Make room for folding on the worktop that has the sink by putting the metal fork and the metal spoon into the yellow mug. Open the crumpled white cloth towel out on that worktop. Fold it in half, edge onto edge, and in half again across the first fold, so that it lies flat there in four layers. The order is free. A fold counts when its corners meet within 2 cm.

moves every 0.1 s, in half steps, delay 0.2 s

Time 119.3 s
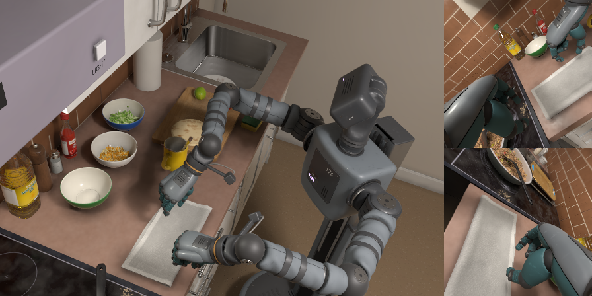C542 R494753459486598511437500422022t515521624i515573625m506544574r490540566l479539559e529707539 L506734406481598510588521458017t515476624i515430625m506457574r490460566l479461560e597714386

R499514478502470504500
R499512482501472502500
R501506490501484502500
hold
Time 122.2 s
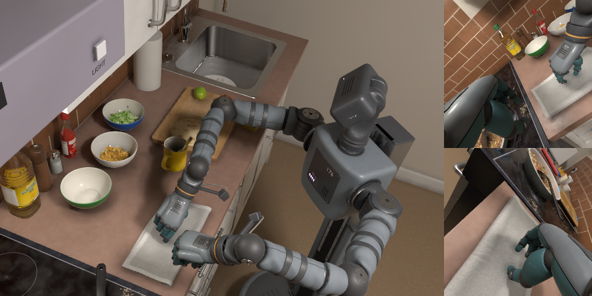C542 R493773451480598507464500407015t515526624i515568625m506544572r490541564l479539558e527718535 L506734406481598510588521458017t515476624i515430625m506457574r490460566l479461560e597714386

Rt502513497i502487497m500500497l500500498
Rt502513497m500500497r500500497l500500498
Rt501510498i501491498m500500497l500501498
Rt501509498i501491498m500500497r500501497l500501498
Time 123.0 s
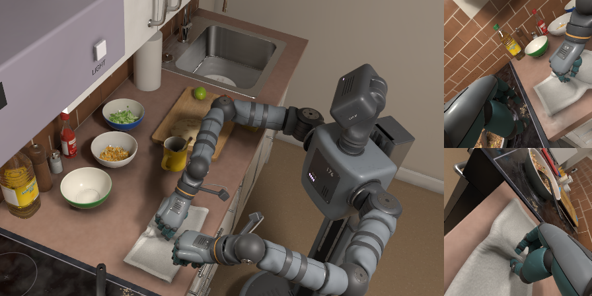C542 R493773451480598507464499407000t515537622i517558624m507544565r491541558l479541552e527718536 L506734406481598510588521458017t515476624i515430625m506457574r490460566l479461560e597714386

R502486504e500490496
R502474504i502488496r500501499e500488496
R504464503t502511496e501484497
R504456503r500501499
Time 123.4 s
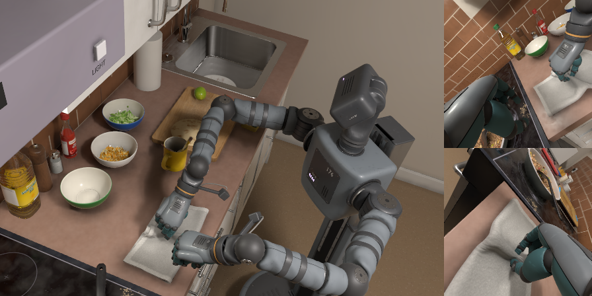C542 R493772452481598508464500407000t515538622i516558624m507545563r490542557l478542551e527717535 L506734406481598510588521458017t515476624i515430625m506457574r490460566l479461560e597714386

R504448503i502488496
R503440505
R506436511t502512496i502487496
R509434518
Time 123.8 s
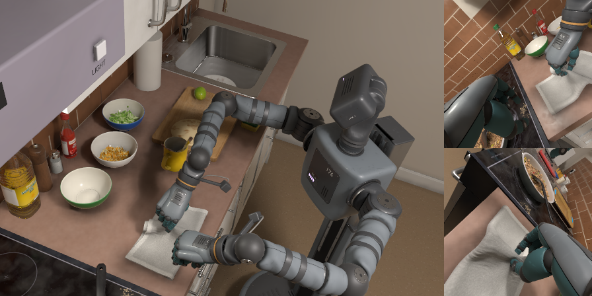C542 R493763452481598507464500407000t515537623i516558624m507545563r490543556l478542551e527713536 L506734406481598510588521458017t515476624i515430625m506457574r490460566l479461560e597714386

R510434522
R511434524t502513496i502487495e508470511
R512438527t502514496
R515448537
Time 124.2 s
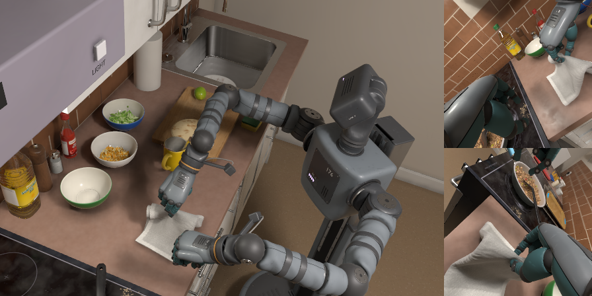C542 R494748455480598507464500407000t515537623i516557624m507545563r490543556l478542551e529707539 L506734406481598510588521458017t515476624i515430625m506457574r490460566l479461560e598714386

R521462548i502486495
R523478556t502514495
R522490558
R524496557
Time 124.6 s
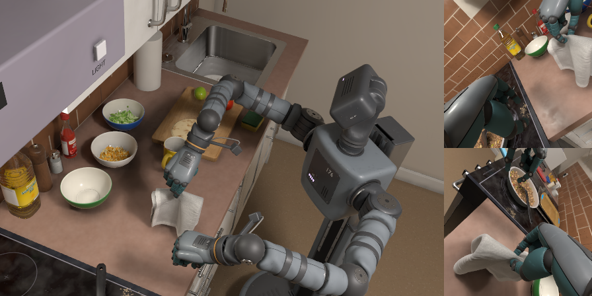C542 R497737463480598507464500407000t515538623i516558625m507545563r490543556l478542551e531702546 L506734406481598510588521458017t515476624i515430625m506457574r490460566l479461560e597714386

R525498559i503485494
R525498559
R523496556
R520496546
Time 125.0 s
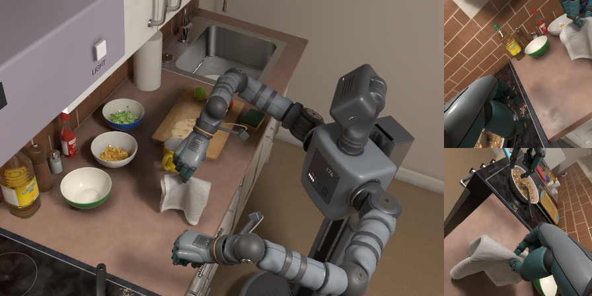C542 R502735476480598507464500407000t515538623i516557625m507545563r490543556l478542551e536704558 L506734406481598510588521458017t515476624i515430625m506457574r490460566l479461560e597714386

R515498533
R509500518
hold
hold
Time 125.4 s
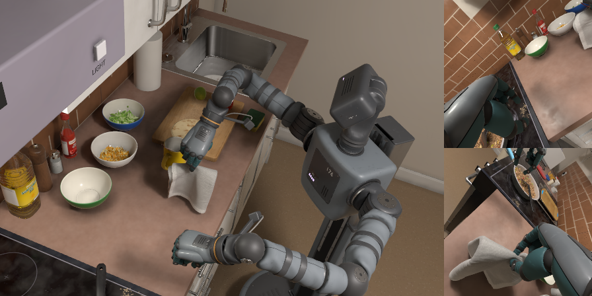C542 R506735486480598507464499407000t515538623i517557625m507545563r490543556l478542551e541707567 L506734406481598509588521458017t515476624i515430625m506457574r490460566l479461560e597714386

hold
hold
hold
R504498498
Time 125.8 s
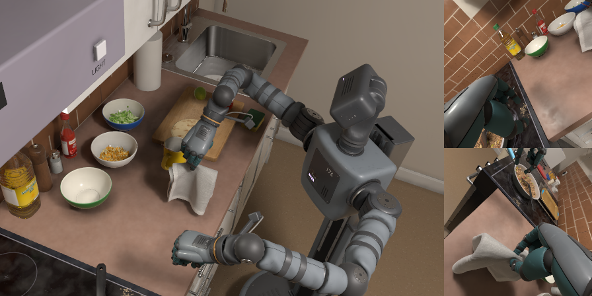C542 R506735487481598507464500407000t515538623i517557625m507545563r490543556l478542551e541707567 L506734406481598509588521458017t515476624i515430625m506457574r490460566l479461560e597714386

hold
hold
hold
hold
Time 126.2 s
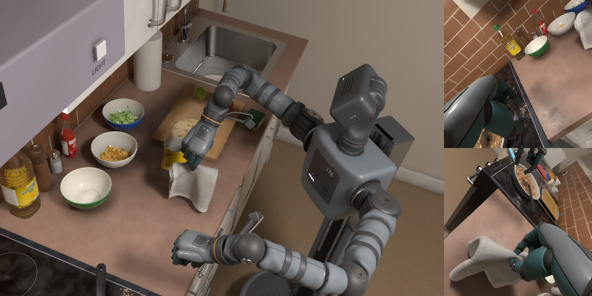C542 R507735487481598507464500407000t515538623i517557625m507545563r490543556l478542551e541707567 L506734406481598509588521458017t515476624i515430625m506457574r490460566l479461560e597714386

hold
hold
hold
hold
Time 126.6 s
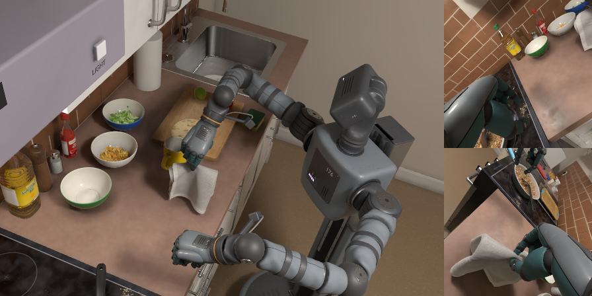C542 R507735487481598507464500407000t515538623i517557625m507545563r490543556l478542551e541707567 L506734406481598509588521458017t515476624i515430625m506457574r490460566l479461560e597714386

R501514493
R497530486e494500492
R495540482
R495542478
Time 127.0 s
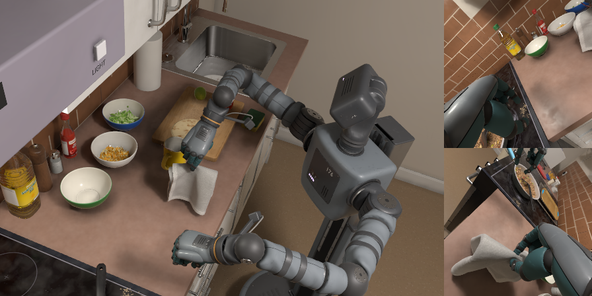C542 R506736486481598507464500407000t515538623i517557625m507545563r490543556l478542551e541707567 L506734406481598509588521458017t515476624i515430625m506457574r490460566l479461560e597714386

R493542470
R489538463497498499500
R485530456
R482522450496500500500
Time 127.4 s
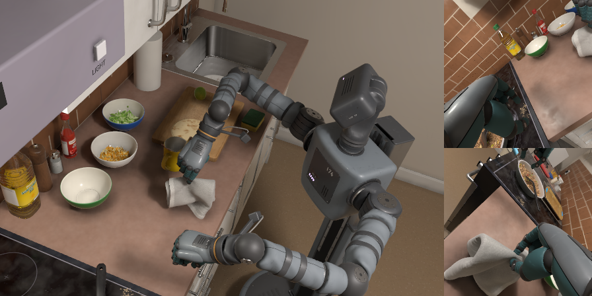C542 R504746481481598508464500407000t515538623i517557625m507545563r490543556l478542551e538708564 L506734406481598509588521458017t515476624i515430625m506457574r490460566l479461560e597714386

R481514444
R480510442496500500500
R479508441
R478506442496500500500
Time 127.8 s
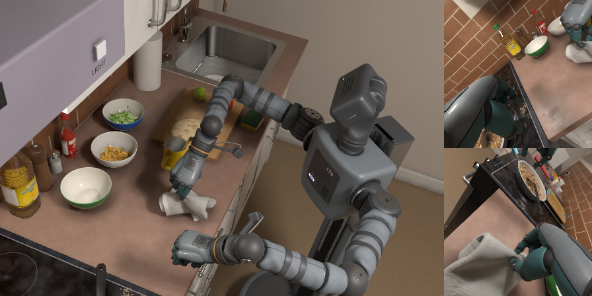C542 R500751470482598505464498407000t515538623i517557625m507545563r490543556l478542551e533710555 L506734406481598509588521458017t515476624i515430625m506457574r490460566l479461560e597714386

R479506441494498501500
R480510442493498499500e487502441
R480518445e489508442
R481526447494500501500e490518444
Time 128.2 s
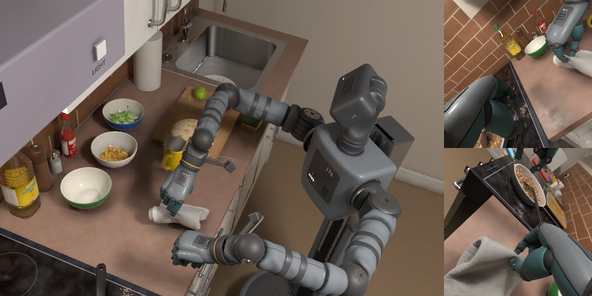C542 R495753456482598502465495406000t515538623i517557625m507545563r490543556l478542551e529711542 L506734406481598509588521458017t515476624i515430625m506457574r490460566l479461560e597714386

R483534452493500499500
R484538458
R486540462496500500500
R488540465
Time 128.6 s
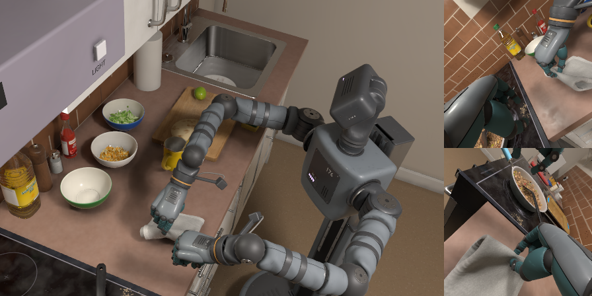C542 R490759443483599498465492407000t515538623i517557625m507545563r490543556l478542551e527713531 L506734406481598509588521458017t515476624i515430625m506457574r490460566l479461560e598714386

R491536471496500502500
R495530478
R499516489
R502504499
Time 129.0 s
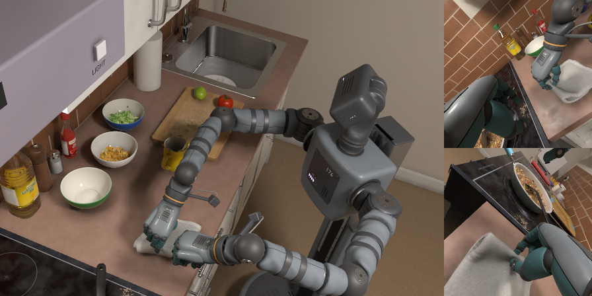C542 R487768435484599496465490407000t515538623i517558625m507545563r490543556l478542551e527719522 L506734406481598509588521458017t515476624i515430625m506457574r490460566l479461560e598714386

hold
hold
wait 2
R502500504
hold
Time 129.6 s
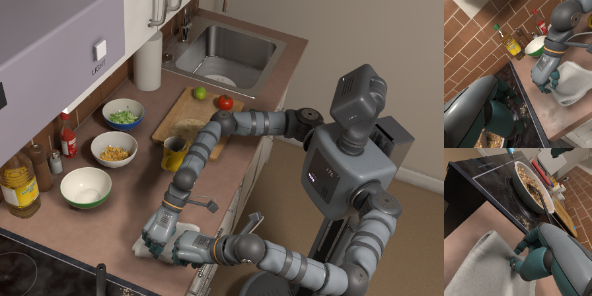C542 R486770433483598495465490407000t515538623i517558625m507545563r490543556l478542551e527720520 L506734406481598510588521458017t515476624i515430625m506457574r490460566l479461560e598714386

hold
R501498502
R497500490502500499500
R492500477504500498500
R490500469505500497500
R491500466505500497500
R492500468506500499500
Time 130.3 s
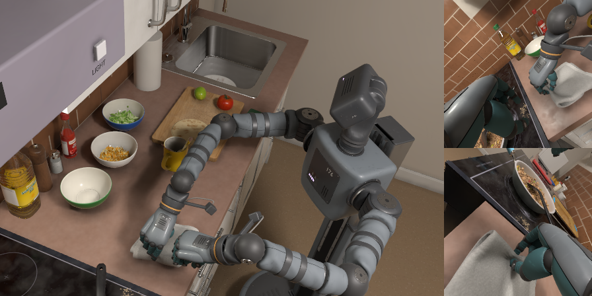C542 R485770431484599497465491407000t515538623i517558625m507545563r490543556l478542551e528721516 L506734406481598509588521458017t515476624i515430625m506457574r490460566l479461560e597714386

R493498474504502500500
R498498488
R502500499500500500500
hold
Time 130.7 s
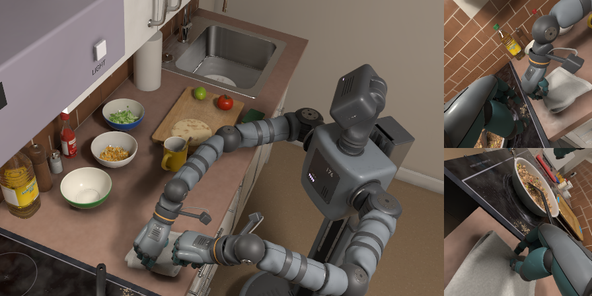C542 R482770423486599501464496407000t515538623i517557625m507545563r490543556l478542551e531721503 L506734406481598510588521458017t515476624i515430625m506457574r490460566l479461560e598714386

hold
hold
hold
hold
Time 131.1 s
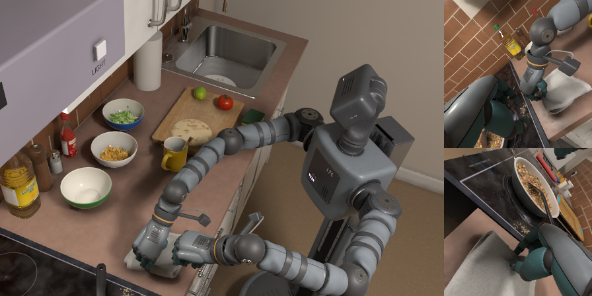C542 R482771423486599502464497407000t515538623i517557625m507545563r490543556l478542551e532721501 L506734406481598510588521458017t515476624i515430625m506457574r490460566l479461560e598714386

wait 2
R504496507t501512496i501488495m500500501r500500501
Rt501501499i500498498m500498503r500500503l500499501
R503496505t500489501i499509501m500499507r500498508l500499504
R504496503t500485501i499513501r500499506l501498505
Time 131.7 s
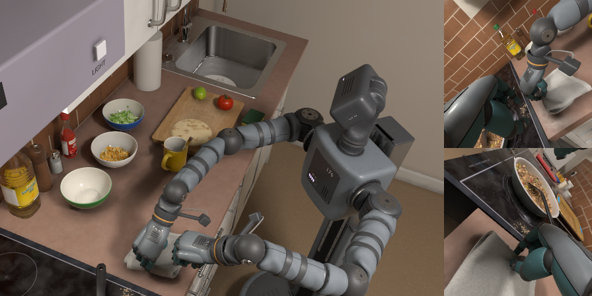C542 R482770423486599502464497407000t515538623i517558625m507545563r490543556l478542551e532721502 L506734406481598510588521458017t515476624i515430625m506457574r490460566l479461560e598714386

R504494503t500484501i498514501m500500504
R505494504t500487500i499508500m500500502r500500502l500499502
R505494504t500491500i499502500m500500502r500500502l500500502
R503492505t500497500i500499500m499500504r500500502 L505500504
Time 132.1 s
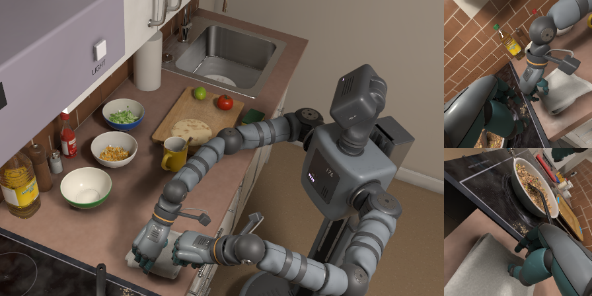C542 R482770423486599502464497407017t515525624i515570626m507543570r490541563l479540556e532721502 L506734406481598510588521458017t515476624i515430625m506457574r490460566l479461560e598714386

R504480503t500502500r500500502 L508502511503500501500
R503466501t500504500r500499501l500500502 L510506519507502501500
R505454509496504502500r500499501 L513508525508502502500
R505450522494508501500 L514508526508502502500
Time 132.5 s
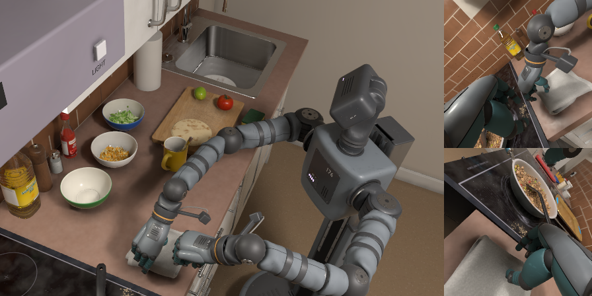C542 R482767423486599502464497407024t515519624i515572626m506543573r490541565l478540557e532720501 L506735406481598510588522458017t515476624i515430625m506457574r490460566l479461560e598714385

R507454542488514502500l501500501e481474567 L513508525510502501500
R511464558484520504500e480472590 L511508524510500501500
R514470568484524504500 L511510526508500502500
R516470571481524503500 L512512527508502502500
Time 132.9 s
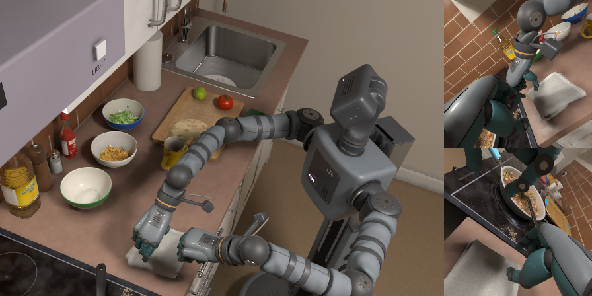C542 R482757427485599497459491409021t515522624i515572626m506543574r490540566l478540559e529714510 L509737411480596518587526458017t515476624i515430625m506457574r490460566l479461560e601717383

R518476572480526506500 L512514527510502501500
R517484570480526506500 L512518530510500501500
R516494568481524508500 L510518531508500502500
R515502567481524510500 L508522532508500502500
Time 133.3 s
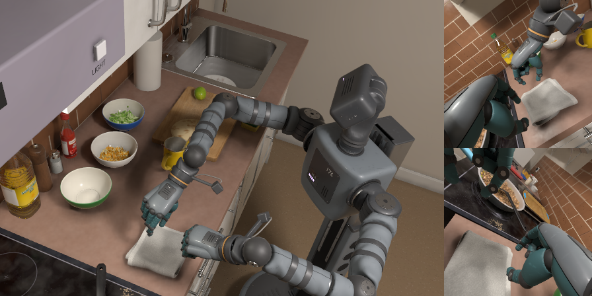C542 R485751442478597487443477421021t515522624i515572626m506543574r490540566l479540560e527710533 L511739417479595524586530460017t515476624i515430625m506457574r490460566l479461560e604721382

R516510564481526510500 L505524534508500502500
R515514562481526510500 L505526534508500502500
R512514557482522509500 L506528536508498502500
R512512548487520509500 L505528534508498502500
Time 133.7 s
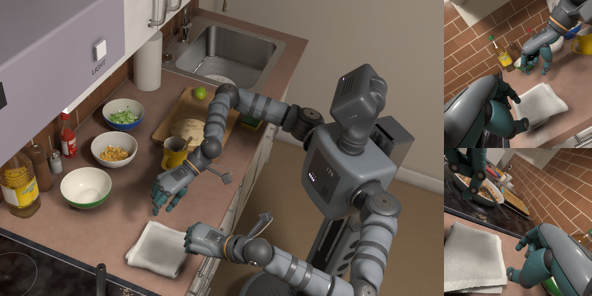C542 R487751456468592477432461438021t515522624i515572626m506543574r490540566l479540560e530715550 L512744424477592530586534462017t515476624i515430625m506457574r490460566l479461560e605724382

R510506531492514506500 L505526534508500502500
L505526534508500502500
R501500502500500500500 L504526532508498502500
R502500499 L503524530508498502500
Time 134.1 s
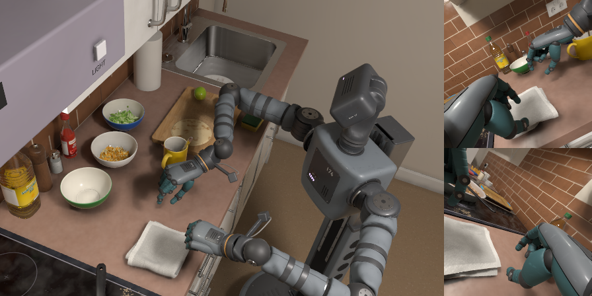C542 R489753467458587473427450454021t515522624i515572626m506543574r490540566l479540560e534721559 L512750432475590536585538465017t515476624i515430625m506457574r490460566l479461560e606728382

L503516523
hold
hold
hold
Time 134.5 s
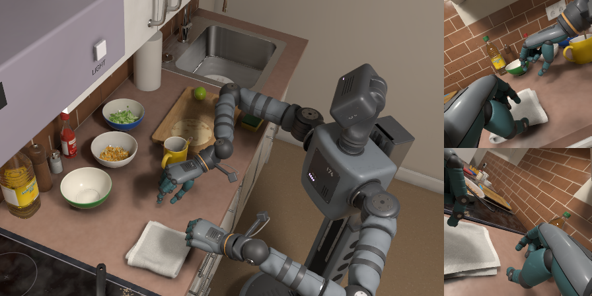C542 R489753467458587473427450454021t515522624i515572626m506543574r490540566l479540560e534721559 L512755439473587540585541468017t515476624i515430625m506457574r490460566l479461560e605732382

hold
hold
R501498497 L504500498
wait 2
L503498501
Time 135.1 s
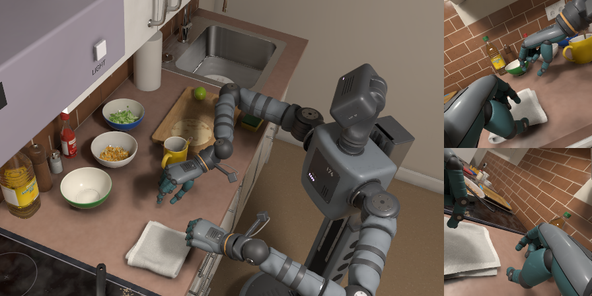C542 R489753466458587473427450454021t515522624i515572626m506543574r490540566l479540560e534721559 L513756438473588540585541468017t515476624i515430625m506457574r490460566l479461560e606732382

hold
Lt500503500i500497500
L501502506494508501500t500507500i500494500
L499504510486518499500
L496506514481524499500e465486514
Re498494496 L495506516478526498500e460488519
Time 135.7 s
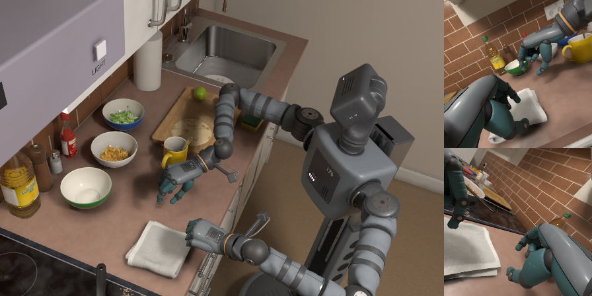C542 R489753466458587473427450454021t515522624i515572626m506543574r490540566l479540560e534721559 L513756439474588539584540465021t515478624i515428625m506457574r490460566l479461560e605732383

L495506516477528499500e456490524
R504498498 L497508515477528499500e457490525
L497508515477526499500
L498508517477526499500
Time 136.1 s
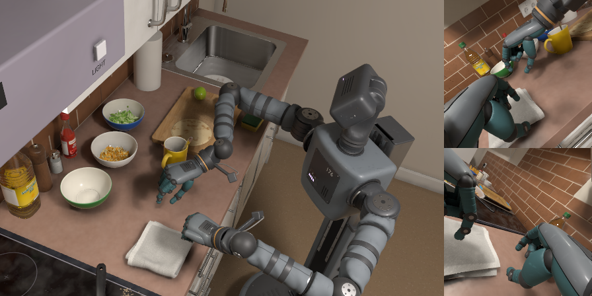C542 R489753466458587473427450454021t515522624i515572626m506543574r490540566l479540560e534720559 L511758442483594529576532443027t515482624i515424625m506457574r490460566l479461560e597729386

L498508517477528499500
L497508515478528498500
L497508515477526499500
L498510517477526499500
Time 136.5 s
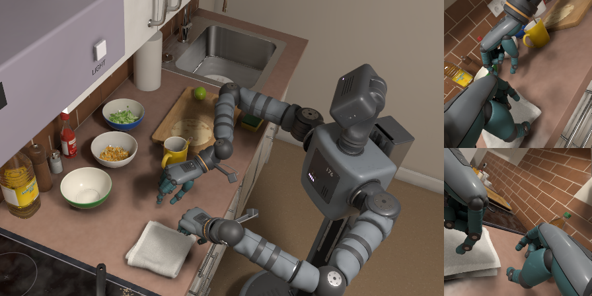C542 R489753466458587473427450454021t515522624i515572626m506543574r490540566l479540560e534720558 L510760445488598514561519423027t515482624i515424625m506457574r490460566l479461560e589727392

L499518514481524499500
L500528509486518499500
L502532504
L503534501497502499500
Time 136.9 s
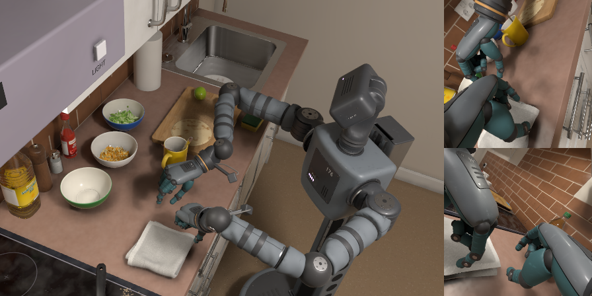C542 R489753466458587473427450454021t515522624i515572626m506543574r490540566l479540560e534720558 L509763448491600500545504411027t515482624i515424625m506457574r490460566l479461560e581724399

L504532498
L504530500
L504518500
L502504499501500502500
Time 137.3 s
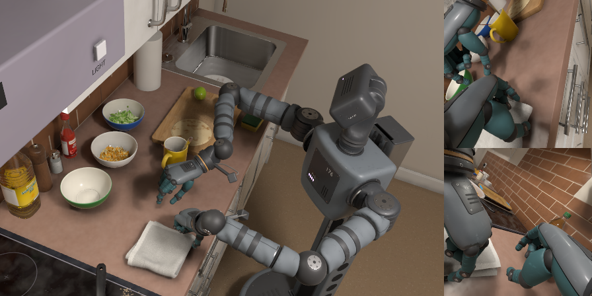C542 R489753466458587473427450454021t515522624i515572626m506543574r490540566l479540560e534720558 L509770448492600496541500409027t515482624i515424625m506457574r490460566l479461560e580727401

hold
hold
Lt500497500i500502500
Lt500494500i500504500
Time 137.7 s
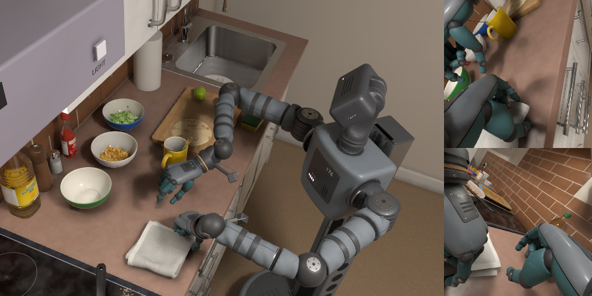C542 R489753466458587473427450454021t515522624i515572626m506543574r490540566l479540560e534720558 L509773448492600497541500409027t515482624i515424625m506457574r490460566l479461560e580729401

Li500504500
Lt500495500i500504500
Lt500496500i500504500
Li500504500
Lt500496500i500504500
Lt500496500i500504500
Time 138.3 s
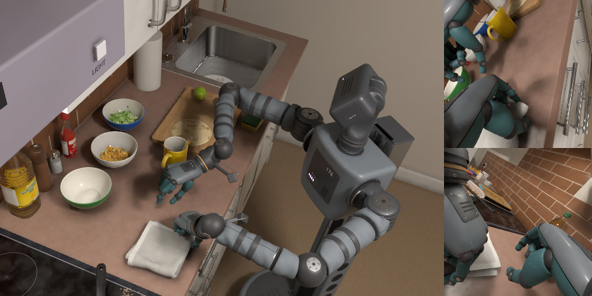C542 R489753466458587473427450454021t515522624i515572626m506543574r490540566l479540560e534720558 L509773448492600497541500409016t515475624i515430625m506457574r490460566l479461560e580729401

Lt500496500i500504500
L504500500t500496500i500504500
Lt500496500i500504500
Lt500496500i500504500
Lt500496500i500504500
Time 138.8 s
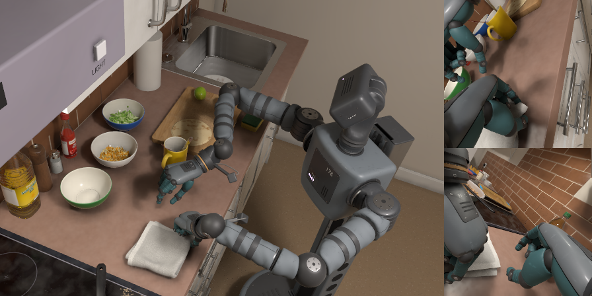C542 R489753466458587473427450454021t515522624i515572626m506543574r490540566l479540560e534720558 L509773448492600497541500409010t515470624i515435625m506457574r490460566l479461560e581729401

Lt500496500i500505500
Lt500496500i501505500
Lt500496500i501505500
Lt500496500i501505500
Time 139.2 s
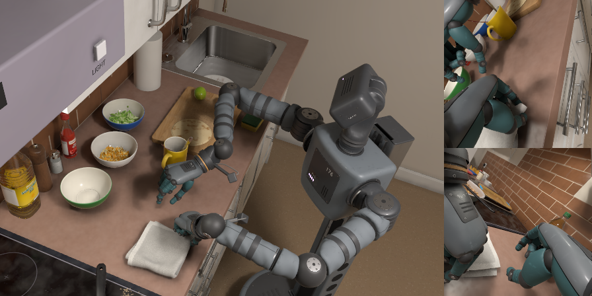C542 R489753466458587473427450454021t515522624i515572626m506543574r490540566l479540560e534720558 L509773448492600497541500409003t515466624i515439625m506457574r490460566l479461560e581729401

Lt500496500i500505500
Lt499495500i500505500
Lt500495500i501506499
Lt500493499i501507498
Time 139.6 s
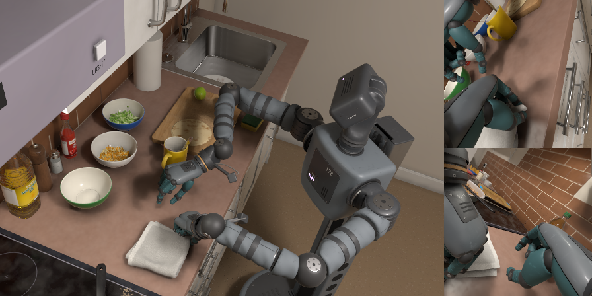C542 R489753466458587473427450454021t515522624i515572626m506543574r490540566l479540560e534720558 L509773448492600497541500409000t515462625i516444626m506457574r490460566l479461560e581729401

Li501508498
Lt501491497i502510497m500500499
Lt502485494i503517494m500500497r500500497l501500497
Lt502478491i504522491
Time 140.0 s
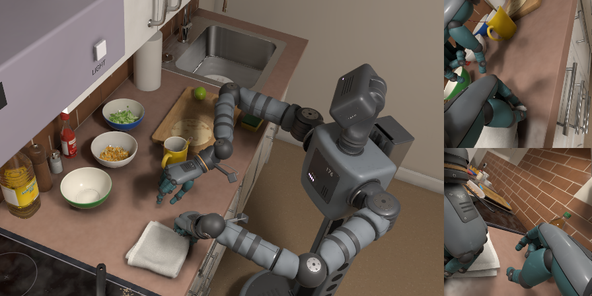C542 R489753466458587473427450454021t515522624i515572626m506543574r490540566l479540560e534720558 L509773448492600497541500409000t515461626i516445627m506457574r490460566l479461560e581729401

Lm500500497r500500497
Lm500500497r500500497l501500497
Lm500500497
Lm500500497r500500497
L504496498m500500497r500500497l500500498
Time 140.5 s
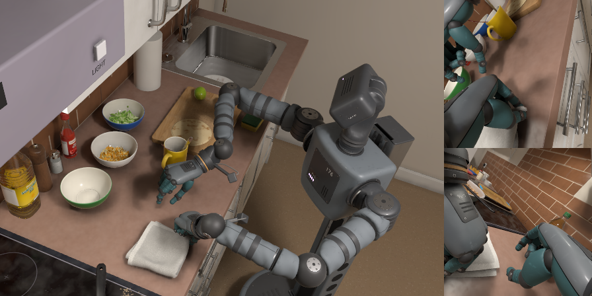C542 R489753466458587473427450454021t515522624i515572626m506543574r490540566l479540560e534720558 L509773448492600497541500409000t515462625i516446626m506456570r490460562l479461556e581729401

L503486496m500500497l500500498
L502474495m500500497r500499497
L500468491508494502500m500500497l500499498
L496464488515488503500m500499498e509490488
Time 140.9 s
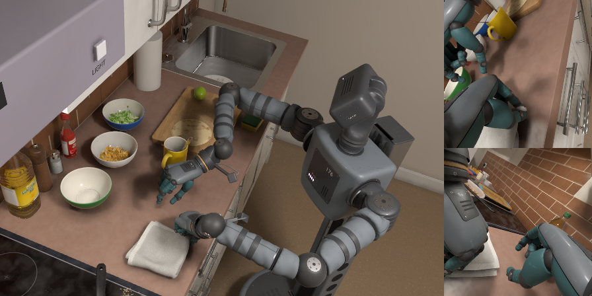C542 R489753466458587473427450454021t515522624i515572626m506543574r490540566l479540560e534720558 L509772448492600497541500409000t515462625i516446626m506456566r490460559l479461553e581728401

L494466485521484505500m500499498r499499499
L494470485526482506500m500499499r499498499l500499499
L495478487528482505500
L496480488523484506500t502479492l500499500
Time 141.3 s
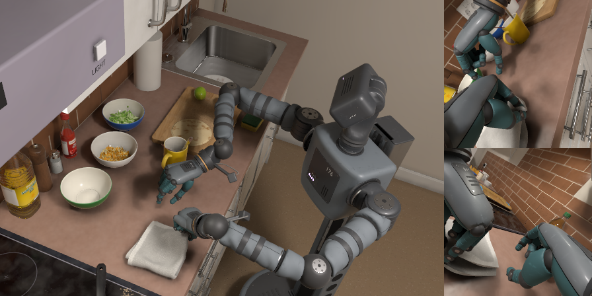C542 R489753466458587473427450454021t515522624i515572626m506543574r490540566l479540560e534720558 L507764446489599506548511413000t515461625i516446626m506456563r490459557l479460552e583726398

L499488494513490502500r500499499l500499500
L503494496504496500500
hold
L503500501
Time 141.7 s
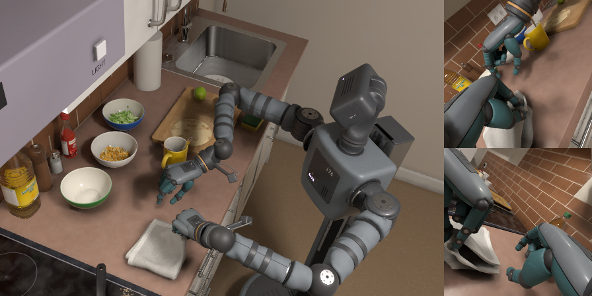C542 R489753466458587473427450454021t515522624i515572626m506543574r490540566l479540560e534720558 L506760444485597521557526422000t515461625i516446626m506455563r490458556l478459551e587730394

Rt500498500i500502500
R505512493497498504500
R506526486495494507500
R507536480495492507500
